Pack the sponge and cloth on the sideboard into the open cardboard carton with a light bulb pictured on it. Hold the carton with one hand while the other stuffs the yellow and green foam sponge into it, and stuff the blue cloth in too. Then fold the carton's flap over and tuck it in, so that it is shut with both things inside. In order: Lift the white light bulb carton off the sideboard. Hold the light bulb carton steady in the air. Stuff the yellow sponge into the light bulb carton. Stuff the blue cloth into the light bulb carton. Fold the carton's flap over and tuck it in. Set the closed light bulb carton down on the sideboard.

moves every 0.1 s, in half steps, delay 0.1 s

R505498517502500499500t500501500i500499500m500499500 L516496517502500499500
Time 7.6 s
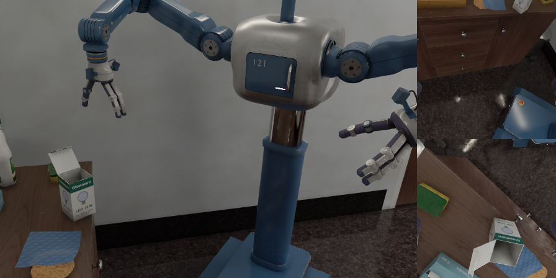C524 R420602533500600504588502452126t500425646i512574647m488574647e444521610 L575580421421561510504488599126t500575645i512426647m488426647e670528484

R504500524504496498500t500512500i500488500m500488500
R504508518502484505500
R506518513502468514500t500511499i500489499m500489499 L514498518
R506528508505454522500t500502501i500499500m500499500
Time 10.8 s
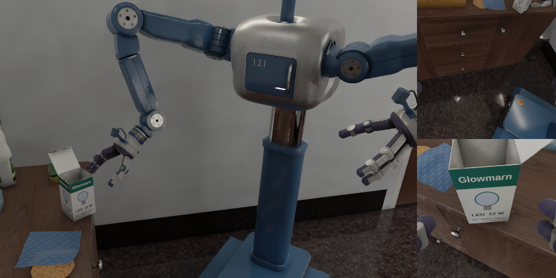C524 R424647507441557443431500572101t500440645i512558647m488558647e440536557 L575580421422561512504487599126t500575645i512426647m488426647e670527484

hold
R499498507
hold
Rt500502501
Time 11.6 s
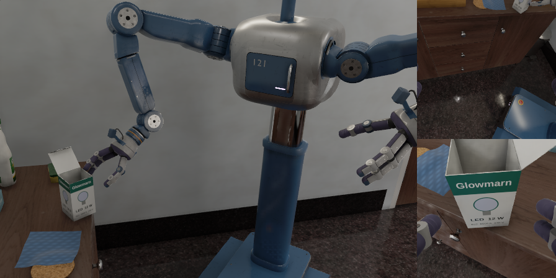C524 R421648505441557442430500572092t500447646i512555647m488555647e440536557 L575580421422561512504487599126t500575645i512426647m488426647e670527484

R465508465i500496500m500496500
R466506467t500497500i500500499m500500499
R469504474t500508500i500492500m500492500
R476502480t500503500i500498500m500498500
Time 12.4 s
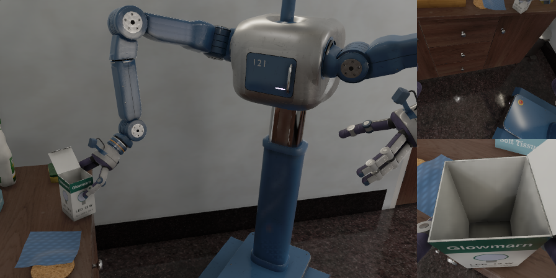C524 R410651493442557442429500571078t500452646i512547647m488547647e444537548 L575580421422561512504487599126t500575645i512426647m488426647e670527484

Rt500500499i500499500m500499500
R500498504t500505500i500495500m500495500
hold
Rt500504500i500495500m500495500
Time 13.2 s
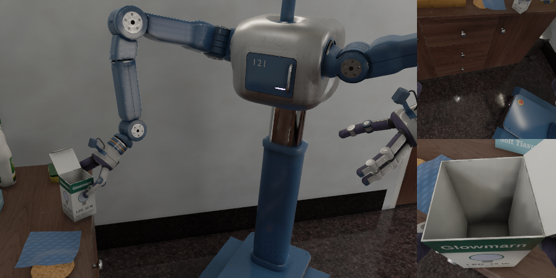C524 R410651493442557442429500571071t500454646i512542647m488542647e444537548 L575580421422561512504487599126t500575645i512426647m488426647e670527484

Ri500495500m500495500
Ri500495500m500495500
Ri500495500m500495500
Ri500499500m500495500
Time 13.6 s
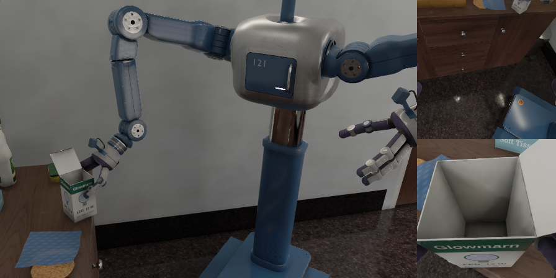C524 R410651493442557442429500571069t500451646i512537647m488537647e444537548 L575580421422561512504487599126t500575645i512426647m488426647e670527484

Rt500505500i500499500m500499500
Rt500509499i500497499m500497499
Rt500510500i500496499
Ri500494499m500494499
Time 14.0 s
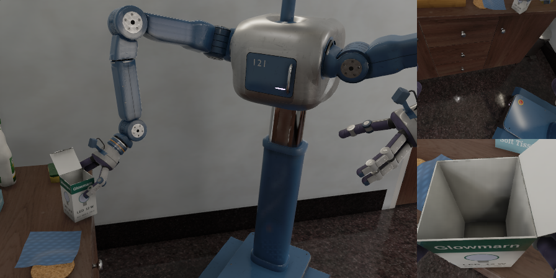C524 R410651493442557442429500571067t500453645i512537647m488537647e444537548 L575580421422561512504487599126t500575645i512426647m488426647e670527484

Ri500493499
Rm500493499
hold
Lt500499500i500501500m500501500
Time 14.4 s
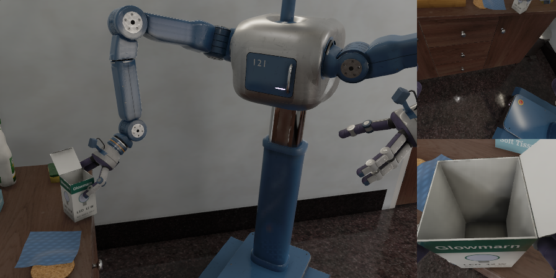C524 R410651493442557442429500571066t500453646i512537646m488537647e444537548 L575580421422561512504487599126t500575645i512426647m488426647e670527484

R501484506 L506504519502502499500t500488500i500512500m500512500
R501460506500498500500 L489514520502504499500
R507446497498492501500 L467526519502506499500t500489500i500511500m500511500
R523442483496482500500 L447538519502510499500t500493499i500504499m500504499
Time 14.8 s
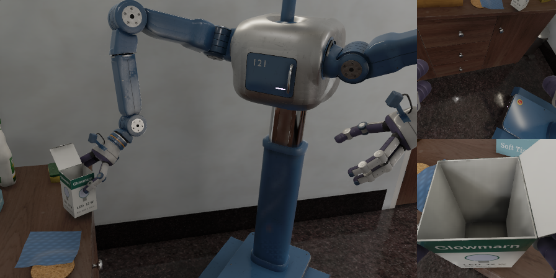C524 R411645493443557441428501570066t500453646i512536646m488536646e443534551 L572583422422561514507486599110t500564646i512437647m488437647e666523482

R543442464488466499500 L430550516501512497500t500494500i500504500m500504500
R563448444481450497500 L418556512502514499500i500504500m500504500
R576456434480438500500 L409558512501516502500t500501501i500505501m500505501
R586462432483432501500 L406558511497518503500t500487502i500515501m500515501
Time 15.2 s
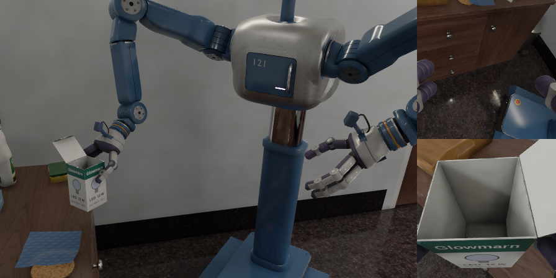C524 R422633482463550422411507546066t500453646i512536646m488536646e442528559 L555594424425562523517484597099t500558646i512442647m488442647e640509472

R594468430486428502500 L407558513496518506500t500497500i500504500m500504500
R596478431488424503500 L408558514497516508500t500483500i500512500m500512500
R598488435491422504500 L407558513498516510500t500506498i500493499m500493499
R595498438493424503500 L409556512496516511500
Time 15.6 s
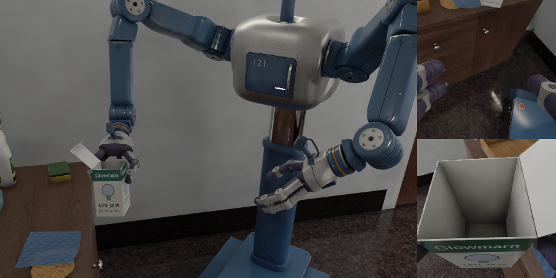C524 R443627465509541409400506493066t500453646i512536646m488536646e445526553 L533608427427560532531487594078t500548647i512453647m488453647e608512463

R596502440495422502500 L408558514492516512500
R595502443495422502500 L408556514492514512500
R592500446496424502500 L415550516492512512500t500501500i500499500m500499500
R591496449497424503500 L425544518492512512500
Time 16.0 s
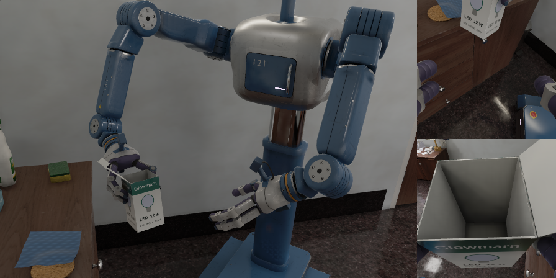C524 R464627452556538427420503440066t500453646i512536646m488536646e454532535 L513621429427556539543494590096t500557645i512444647m488444647e585525460

R579496461499436503500 L443532514493508510500
R557496475498458501500 L465518509494504507500
R535496489498478501500 L482508508
L495500509499500503500
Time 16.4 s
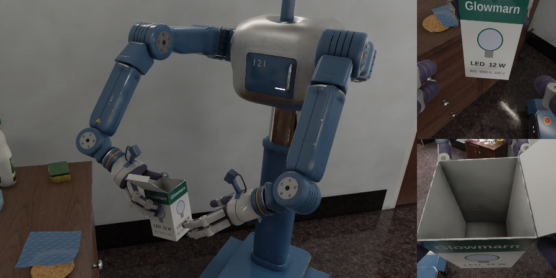C524 R479627443581539456452501412066t500453646i512536646m488536646e465544521 L502628431426554541548500587096t500557646i512444647m488444647e574536461

L501496506
hold
hold
hold
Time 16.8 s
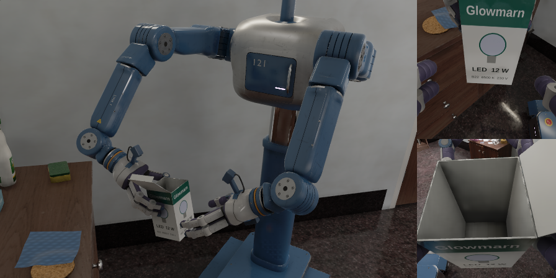C524 R479627443581539457453501412066t500453646i512536646m488536646e466545520 L501628431426553541548501588096t500557646i512444647m488444647e574537461

hold
R505498502 L504494505
hold
hold
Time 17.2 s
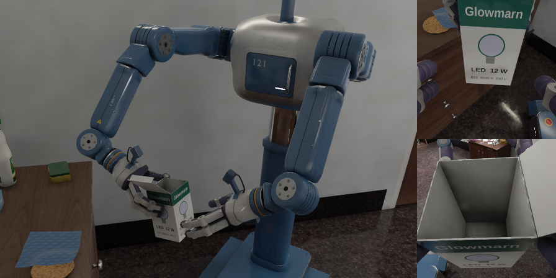C524 R479627443581539456452501412066t500453646i512536646m488536646e466546520 L501628431426553541548501588096t500557646i512444647m488444647e574537461

hold
L489506516t500494500i500505500m500505500
L475518527502502499500
L464526533
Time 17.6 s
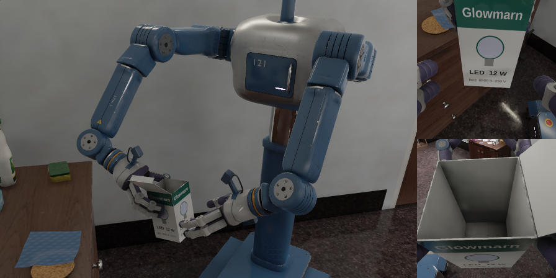C524 R479627443581539456452501412066t500453646i512536646m488536646e466546520 L499629432426553541549500587091t500555646i512446647m488446647e573537461

L459530536t500493500i500505500m500505500
L460528533t500499500i500501500m500501500
L465524531t500494500i500508500m500508500
L470520526t500503500i500499500m500499500
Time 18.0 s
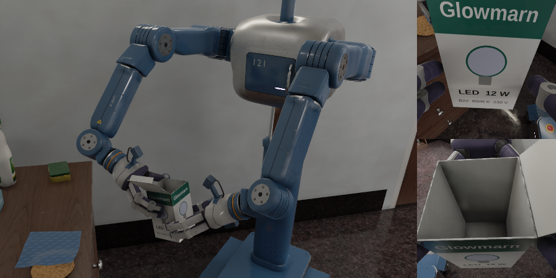C524 R479627443581539456452501412066t500453646i512536646m488536646e466546520 L491635438427554542549499587082t500549646i512450647m488450647e566543464

L478514520
L489506516
hold
hold
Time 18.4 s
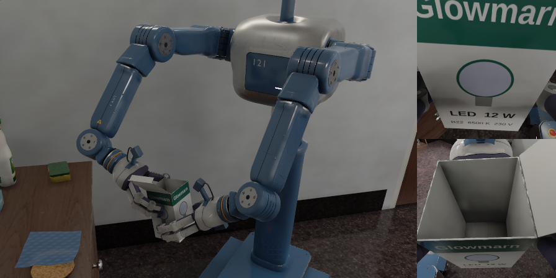C524 R479627443581539456452501412066t500453646i512536646m488536646e466546520 L486640441427553542549499587084t500551646i512450647m488450647e563547466

hold
R503498507 Lt500494500i500505500m500505500
hold
Li500505500m500505500
Li500505500m500505500
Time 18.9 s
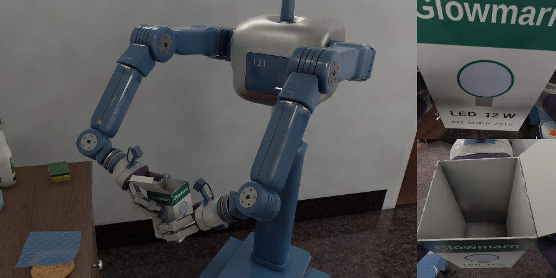C524 R479627443581539456452501412066t500453646i512536646m488536646e466546520 L486639441426553542549499587075t500546646i512454647m488454647e563547466

Li500505500m500505500
Lt500504500i500505500m500505500
Lt500502500i500501500m500501500
R502498505500500500500 Lt500498500i500502500m500502500
Lt500493500i500504500m500504500
Lt500493500i500505500m500505500
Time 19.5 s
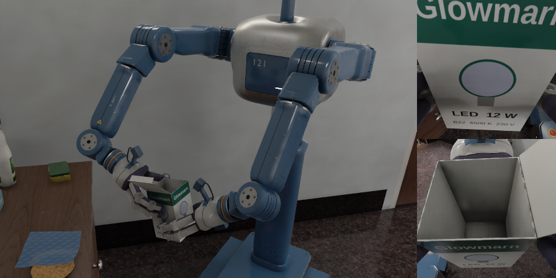C524 R479627443581539457452501412066t500453646i512536646m488536646e466546520 L486639441426553542549500587074t500548646i512457647m488457647e563547466

Lt500493500i500507500m500506500
Lt500494499i500507499m500507499
Li500508499m500507499
hold
hold
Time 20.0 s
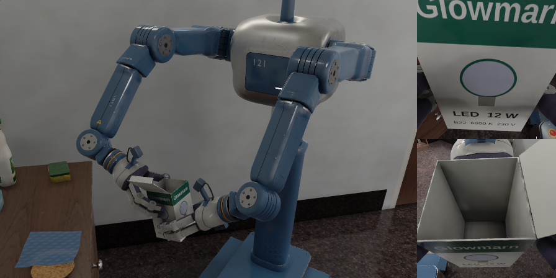C524 R479627443581539457453501412066t500452646i512536646m488536646e466546520 L486639441426553542549499587066t500542645i512459647m488459647e563547466

Rt500504500i500498500m500498500 Li500507500
Rt500501500i500501500m500501500
Rt500498500i500502500m500502500
Rt500496500i500504500m500504500
Rt500490500i500515500m500515500
R505498507t500489500i500515500m500516500
Rt500493500i500512500
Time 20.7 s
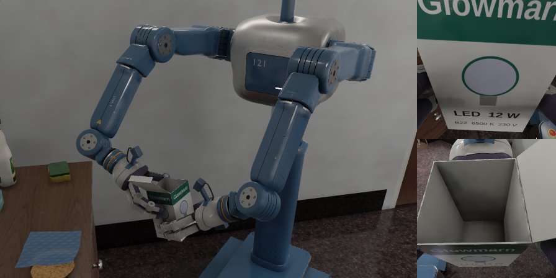C524 R479627443581539457453501412083t500445646i512544647m488544647e466546520 L486640441427553542549499587066t500543645i512460647m488460646e563547466

Rt500501500
Rt500506500
hold
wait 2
R496496511
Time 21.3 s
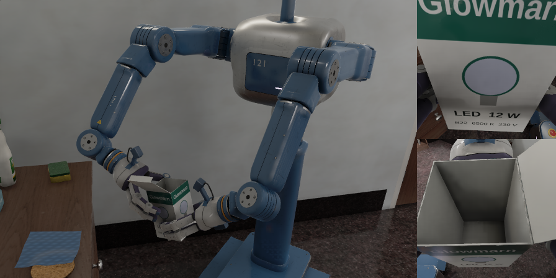C524 R479627443581539457453501412090t500446646i512552647m488553647e466546520 L486639441426553542549499587066t500543645i512460647m488460646e563547466

R482494519
R465490529
R450490535
R445490539502500499500
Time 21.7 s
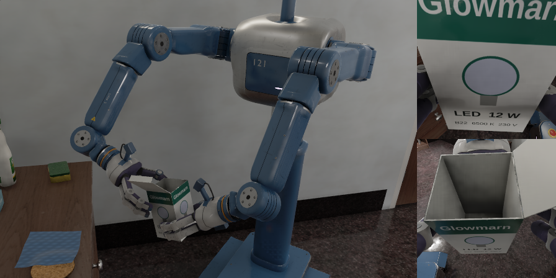C524 R475626445581539456453500412090t500446646i512553647m488553647e463545522 L486639441426553542549499587066t500543645i512460647m488460646e563547466

R447490543
R458492538
R470494531501500497500
R486498522
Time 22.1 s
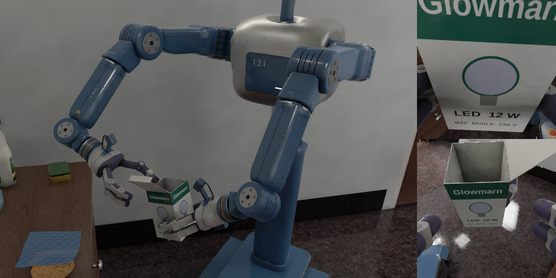C524 R462624452581539457453500412090t500446646i512553647m488553647e457546528 L486639441426553542549499587066t500543645i512460647m488460646e563547466

R500500515
hold
hold
hold
hold
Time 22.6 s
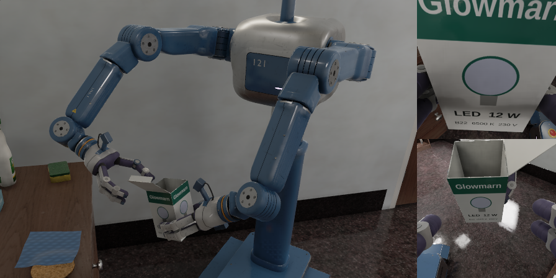C524 R459624453582538457453500412090t500446646i512553647m488553647e456547529 L486639441426553542549499587066t500543645i512460647m488460646e563547466

hold
R509500511
hold
hold
hold
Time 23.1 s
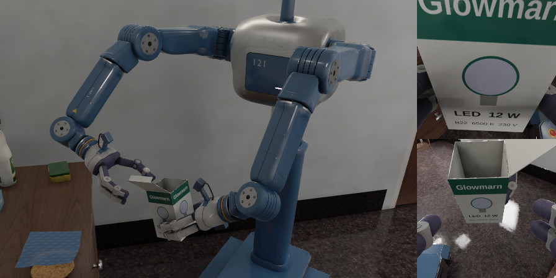C524 R460624453582538457453501412090t500446646i512553647m488553647e456547529 L486639441426553542549499587066t500543645i512460647m488460646e563547466

R506500508502502499500
R505500502500504500500
R504498489496508500500
R502496475490516502500
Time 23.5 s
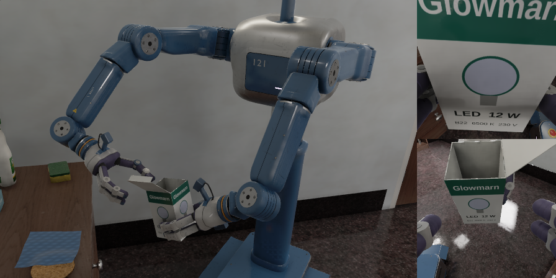C524 R460624452581538455452499413090t500446646i512553647m488553647e456547529 L486639441426553542549499587066t500543645i512460647m488460646e563547466

R498496461486522504500
R491492449483528505500
R483492437482536508500
R472490432483542510500
